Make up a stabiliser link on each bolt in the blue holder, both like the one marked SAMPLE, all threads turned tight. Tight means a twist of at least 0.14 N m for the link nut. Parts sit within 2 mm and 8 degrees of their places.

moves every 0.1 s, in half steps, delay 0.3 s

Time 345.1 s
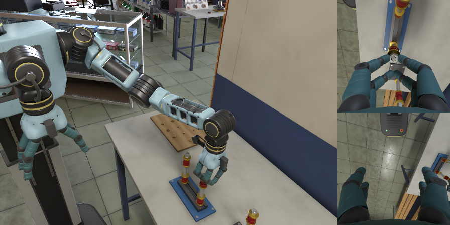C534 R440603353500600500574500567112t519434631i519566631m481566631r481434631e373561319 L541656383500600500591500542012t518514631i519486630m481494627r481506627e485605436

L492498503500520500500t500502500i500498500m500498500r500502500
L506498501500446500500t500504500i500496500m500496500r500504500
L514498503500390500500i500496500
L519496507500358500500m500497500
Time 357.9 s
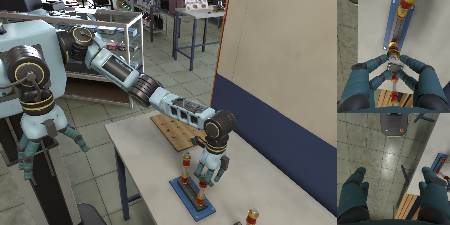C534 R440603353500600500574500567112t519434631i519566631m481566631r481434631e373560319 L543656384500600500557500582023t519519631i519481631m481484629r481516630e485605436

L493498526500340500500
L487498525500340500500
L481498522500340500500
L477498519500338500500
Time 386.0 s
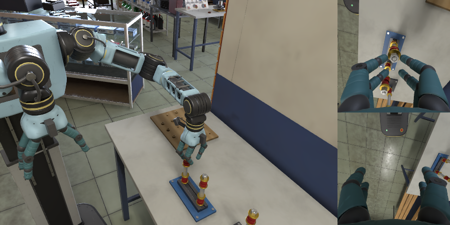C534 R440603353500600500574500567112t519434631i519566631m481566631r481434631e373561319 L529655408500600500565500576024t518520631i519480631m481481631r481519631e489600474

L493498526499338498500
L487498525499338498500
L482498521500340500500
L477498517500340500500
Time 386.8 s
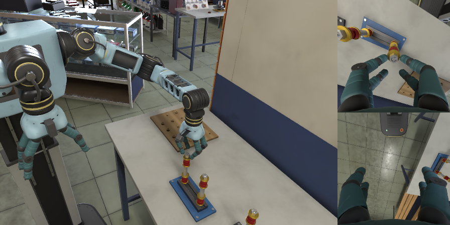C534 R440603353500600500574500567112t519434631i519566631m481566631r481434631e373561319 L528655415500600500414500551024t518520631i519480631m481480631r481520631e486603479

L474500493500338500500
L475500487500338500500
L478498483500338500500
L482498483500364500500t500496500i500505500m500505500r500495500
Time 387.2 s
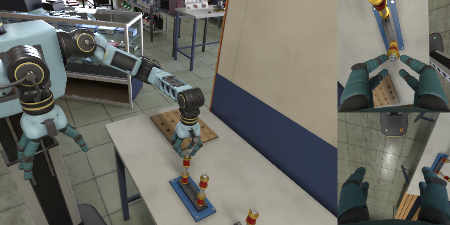C534 R440603353500600500574500567112t519434631i519566631m481566631r481434631e373561319 L524655415500600500406500467024t518520631i519480631m481480631r481520631e484607480

L488498489502410499500
Lt500496500i500505500
L496498498t500496500i500501500m500504500r500496500
Lt500498500i500505499m500504499r500496499
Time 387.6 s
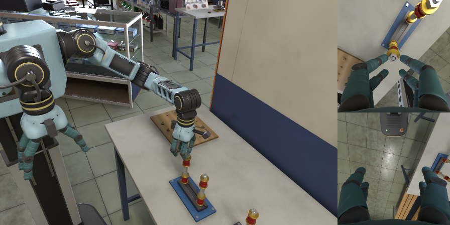C534 R440603353500600500574500567112t519434631i519566631m481566631r481434631e373561319 L521655413500600500459500409020t518519631i519482631m481482631r481518631e481612477

Lt500491496i500517492m500516493r500484493
Lt500483492i500529485m500526486r500474486
Lt500483492i500528485
Lm500517491r500483491
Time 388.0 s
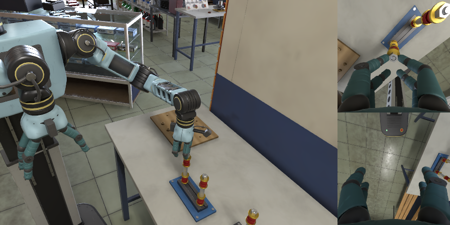C534 R440603353500600500574500567112t519434631i519566631m481566631r481434631e373561319 L521655412500600501471501404015t518515631i519484631m481487631r481513631e480614476

L498498504499526498500t500485494i500525488m500515492r500485492
L502498511500572500500t500486494i500524489m500514493r500486493
L505498516500616500500i500523489m500513493
L511498517500644500500t500488495m500512494r500487494
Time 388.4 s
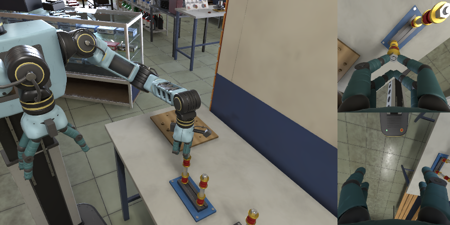C534 R440603353500600500574500567112t519434631i519566631m481566631r481434631e373561319 L521655412500600501469501405011t518513630i519486630m481495627r481505627e480614476

L517498515498654501500i500522490r500488494
L519498511501658502500t500489496i500521491m500511495r500489495
L522498505501660502500i500520491m500510495r500490495
L522498500500660500500t500490496
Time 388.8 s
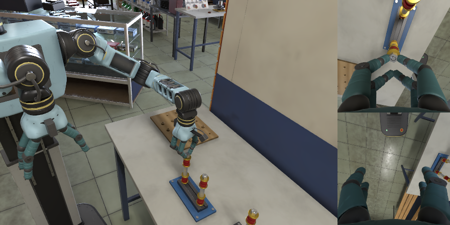C534 R440603353500600500574500567112t519434631i519566631m481566631r481434631e373561319 L523655415500600500416501446011t518513630i519486631m481494628r481505628e483609480

L522498493500662500500i500519491m500509495r500491495
L519498488500662500500t501491496i500518492m500508496r500492496
L515498483500662500500
L513498480500660500500t501491497i500517493
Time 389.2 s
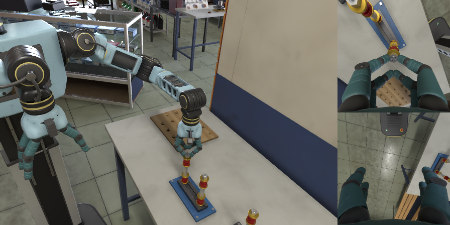C534 R440603353500600500574500567112t519434631i519566631m481566631r481434631e373561319 L527655416500600500404500529012t518514630i519486631m481494628r481505628e485604480

L507498477501660502500
L502498473501660502500t500489496i500519492m500510495r500491495
L494498473500662500500
L490498473500662500500t500489496i500517493m500509496
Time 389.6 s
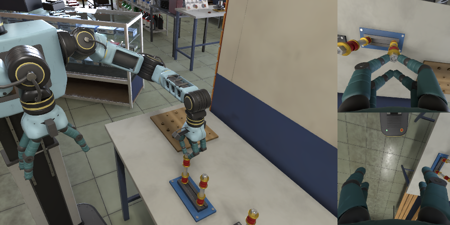C534 R440603353500600500574500567112t519434631i519566631m481566631r481434631e373561319 L530656413500600500451500587012t519514630i519486631m481494628r481505628e487602478

L485498476500662500500
L480498480500660500500t500490496i500516493m500508496r500492496
L475498483500660500500
L473498487500660500500
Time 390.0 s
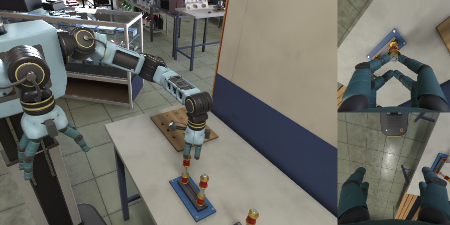C534 R440603353500600500574500567112t519434631i519566631m481566631r481434631e373561319 L530656409500600500535500594012t519515630i519487631m481494628r481505628e489601475

L471498492500660500500i500515494m500507497r500493497
L470498498500662500500
L469498503501662502500
L472498508501660502500
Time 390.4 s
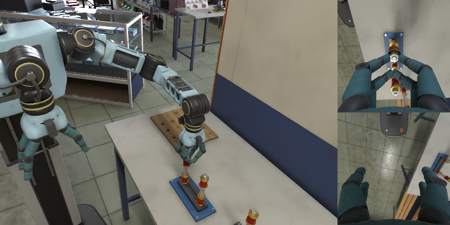C534 R440603353500600500574500567112t519434631i519566631m481566631r481434631e373561319 L527656406500600500597500523012t519515630i519487631m481494628r481505628e490599474

L478498510500634500500t500495498i500508497m500504498r500496498
L484498508500590500500t500501500i500500499m500500499r500500499
L494498502500520500500t500502500i500498500m500498500r500502500
L504498495500446500500t500504500i500496500m500496500r500504500
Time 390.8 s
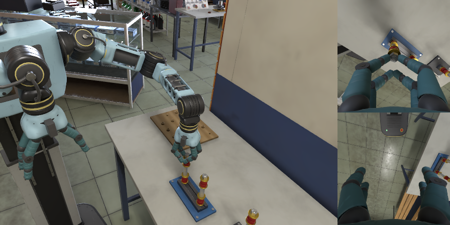C534 R440603353500600500574500567112t519434631i519566631m481566631r481434631e373561319 L523656407500600500586500450012t519515630i519487631m481494628r481506628e490598476

L513498491500390500500t500504500m500496500r500504500
L518498491500360500500t500502500i500497500
L521498496500346500500i500497500m500493502r500507502e502510480
L522498500499342498500m500493502r500508502
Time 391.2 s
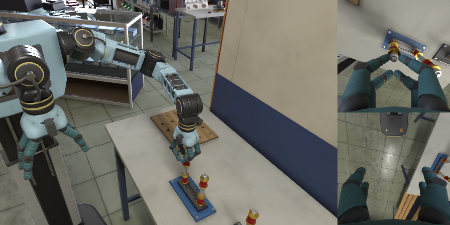C534 R440603353500600500574500567112t519434631i519566631m481566631r481434631e373561319 L523656407500600500582500442018t519518630i519483631m481491628r481508628e490597477

L521498508501340497500m500493502r500508502
L519498511501340497500t500501501m500495502
L515500516500340500500r500504501
L513498520499338498500m500498501r500502501
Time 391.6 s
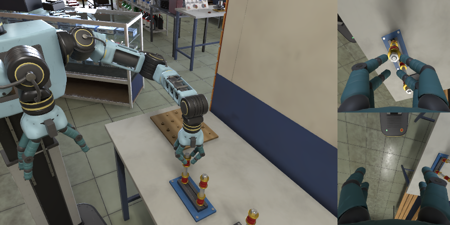C534 R440603353500600500574500567112t519434631i519566631m481566631r481434631e373561319 L527656406500600500598500521023t519519631i519480631m481485630r481515630e490599474

L508500523500338500500
L503498524500340500500m500499500
L497498525500340500500
L493498526499340498500
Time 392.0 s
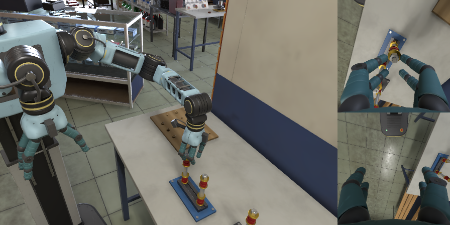C534 R440603353500600500574500567112t519434631i519566631m481566631r481434631e373561319 L530656409500600500537500593024t519520631i519480631m481481631r481520631e489601475

L489498524501340497500
L483498522500340500500
L479498518500338500500
L475498513500338500500
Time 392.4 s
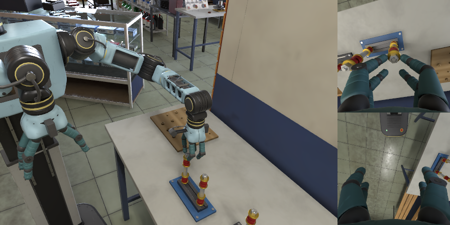C534 R440603353500600500574500567112t519434631i519566631m481566631r481434631e373561319 L530656413500600500463500593024t519520631i519480631m481480631r481520631e488602477

L472498508500338500500e488514510
L471498502500340500500
L472498497500340500500
L473498491500340500500
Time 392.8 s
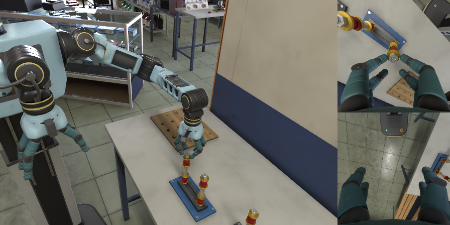C534 R440603353500600500574500567112t519434631i519566631m481566631r481434631e373561319 L526656415500600500402500520024t519520631i519480631m481480631r481520631e485604480

L475498487501340497500
L478498483502338499500
L483498485500364500500t500494500i500505500m500505500r500495500
L488498489500410500500
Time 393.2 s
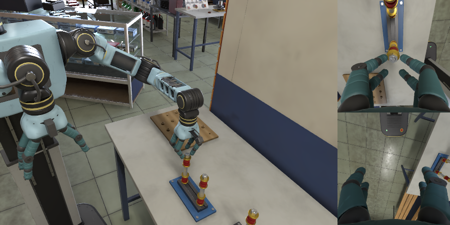C534 R440603353500600500574500567112t519434631i519566631m481566631r481434631e373561319 L523656414500600500421500438024t519520631i519480631m481480631r481520631e483609480

Lt500494500i500505500m500505500r500495500
Lt500498499i500502499m500502499r500499499
Lt500493497i500511496m500510496r500490496
Lt500487494i500519491m500518492r500482492
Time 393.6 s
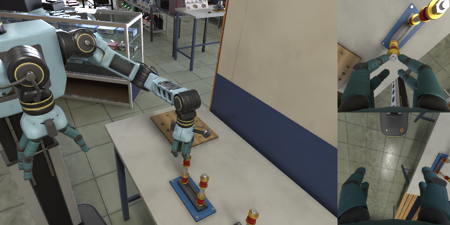C534 R440603353500600500574500567112t519434631i519566631m481566631r481434631e373560319 L521655412500600500467500406017t519516632i519483631m481484631r481516631e481613477

Lt500485494i500522490m500520491r500480491
L497498499t500485494i500522490r500485493
Lt500486494m500511494r500489494
L498498504500524500500t500488495i500519492m500509496r500490496
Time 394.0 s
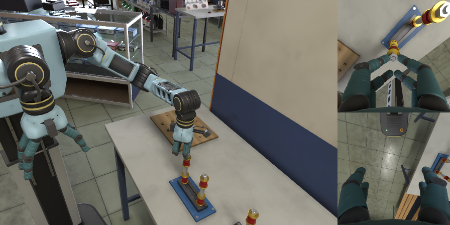C534 R440603353500600500574500567112t519434631i519566631m481566631r481434631e373560319 L521656412500600500471500404012t519514630i519485630m481494627r481506627e480613476

L502498511500572500500i500518492m500508496r500492496
L508498516500616500500t500489496i500518493m500508497
L514498517500642500500t500490496i500517493m500507497r500493497
L517498515500654500500i500516493
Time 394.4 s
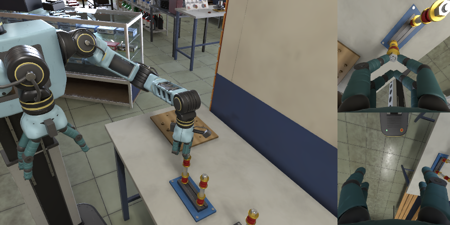C534 R440603353500600500574500567112t519434631i519566631m481566631r481434631e373560319 L521656413500600500465500406012t519513630i519485630m481494627r481506627e481613476

L521498510500658500500m500506497r500494497
L522498505500660500500t500491497i500515494r500495498
L523498499500660500500m500505498
L522498493498660501500t500492497i500514495
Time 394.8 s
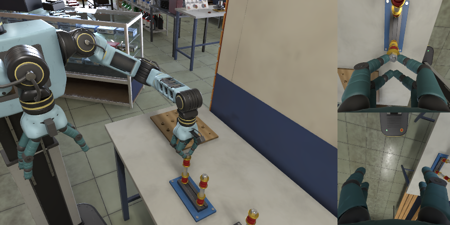C534 R440603353500600500574500567112t519434631i519566631m481566631r481434631e373561319 L524656415500600501406500465012t519513630i519485631m481494628r481506628e483607480

L521498489500662500500m500504498r500496498
L518498484500662500500i500513495
L513498480500662500500t500492497m500503498r500497498
L508498476500660500500i500512495
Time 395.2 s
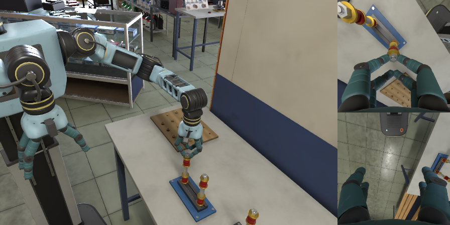C534 R440603353500600500574500567112t519434631i519566631m481566631r481434631e373561319 L527656415500600500408500539012t518513631i519485631m481494628r481506628e485604480

L502498473500660500500
L496498472500660500500t500491497i500513495m500505498r500496498
L490498473500662500500t500490496i500514494r500494497
L486498474500662500500i500515494m500507497
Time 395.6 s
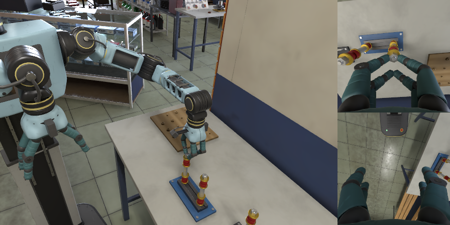C534 R440603353500600500574500567112t519434631i519566631m481566631r481434631e373561319 L530656412500600500481500598012t518514631i519485630m481493628r481506628e488602476

L481498477500662500500
L477498482500660500500m500506497
L473498487500660500500
L470498490500660500500
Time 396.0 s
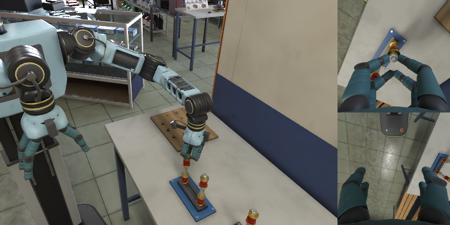C534 R440603353500600500574500567112t519434631i519566631m481566631r481434631e373560319 L530656408500600500555500584012t518514631i519486630m481494628r481506627e489601474

L469498496500660500500
L469498503501660502500
L470498509501660502500
L476498511500636500500t500495498i500507497m500503499r500497499
